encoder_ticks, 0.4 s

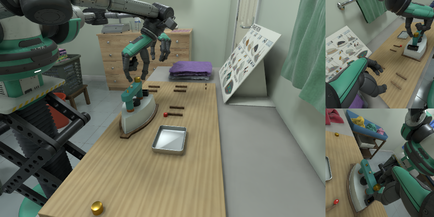R joints 113 -12 -113 53 -48 116 22, 442 47 153, -3 -2 -100, -78 -62 4, 17, tips 15 25 124, 15 69 125, 7 43 74, -10 40 66, -21 39 60. L joints 129 92 -119 113 110 -56 -9, 452 312 155, -13 -23 -96, -87 49 0, 36, tips 15 -21 125, 24 -73 126, 7 -72 126, -10 -40 66, -21 -39 59. Torso joints 220. Base. Camera 669 -533 364, -21 85 -48, 98 21 -4
3336,1916,758,2647,1500,3362,2299,17,15,25,124,15,69,125,7,43,74,-10,40,66,-21,39,60,3514,3091,693,3334,3302,1407,1947,36,15,-21,125,24,-73,126,7,-72,126,-10,-40,66,-21,-39,59,220,0,0,2048

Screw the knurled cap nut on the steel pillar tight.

3336,1913,758,2640,1498,3365,2295,9,15,30,124,15,62,125,6,43,73,-10,40,66,-21,39,60,3514,3091,693,3333,3302,1407,1947,36,15,-21,125,24,-73,125,7,-72,126,-10,-40,66,-21,-39,60,220,0,0,2048
